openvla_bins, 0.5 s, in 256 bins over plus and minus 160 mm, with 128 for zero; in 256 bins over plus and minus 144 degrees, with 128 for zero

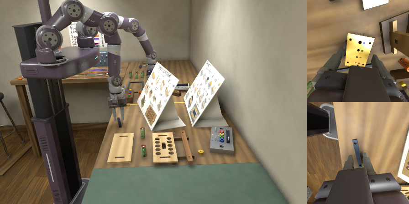R -193 88 1341, 3 92 39, 97 -12 20, 30. L -8 -141 1848, 3 92 38, -39 36 -85, 90. Base. Camera 1488, -3 -92 -39

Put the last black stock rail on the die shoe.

129 140 133 128 128 128 83 128 137 132 128 128 128 168 128 128 128
